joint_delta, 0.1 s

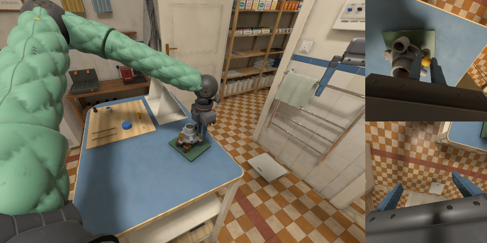R joints 111 51 -81 119 -66 105 -93, 598 -189 1214, 0 0 -100, 24 97 0, 110. L joints -55 135 52 126 103 -67 -145, 614 178 961, 0 0 -100, -59 -81 0, 20. Torso joints 597. Base. Head 26 36. Camera 141 38 1372, 73 35 -59, 44 -90 0

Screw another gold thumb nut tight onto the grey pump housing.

L499501500499500500495515
